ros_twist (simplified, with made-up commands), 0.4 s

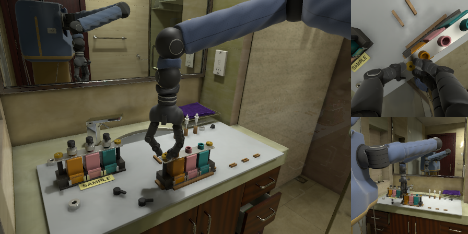R 705 -216 946, 0 0 -100, -77 -64 0, 13, tips 0 -19 176, 15 17 177, -15 18 178. Base. Camera 192 242 1348, 67 -65 -37, -68 -73 6

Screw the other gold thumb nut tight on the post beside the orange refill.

twist: {linear: {x: 0.000, y: -0.003, z: -0.001}, angular: {x: 0.01, y: 0.00, z: -1.65}}
gripper: {position: 0.000}
thumb: {thumb_x: 0.000, thumb_y: 0.000, thumb_z: 0.000}
index: {index_x: 0.000, index_y: 0.000, index_z: 0.000}
middle: {middle_x: 0.000, middle_y: 0.000, middle_z: 0.000}
cmd_vel: {linear: {x: 0.000, y: 0.000}, angular: {z: 0.000}}
